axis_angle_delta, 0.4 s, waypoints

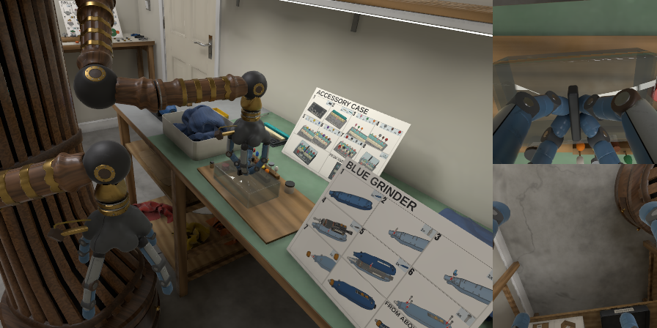R 503 -304 56, 0 0 -100, 0 100 0, 195, tips 0 -110 179, 109 0 179, 0 109 179, -109 0 179. L 614 192 90, 0 0 -100, -99 -12 0, 13, tips 0 17 177, 16 -3 177, 2 -15 177, -15 3 176. Base. Camera 903 -734 663, -26 83 -50, 94 34 7

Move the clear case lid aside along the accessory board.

right position: 0.0 0.0 0.0; rotation: -0.62 -0.79 -0.05 0.1
left position: 2.7 -3.4 4.2; gripper: 0.0; thumb: 0.0 -1.8 -1.1; index: -2.3 1.0 -1.6; middle: -0.4 2.4 -1.6; ring: 2.1 -0.9 -1.4
base: 0.0 0.0 0.0
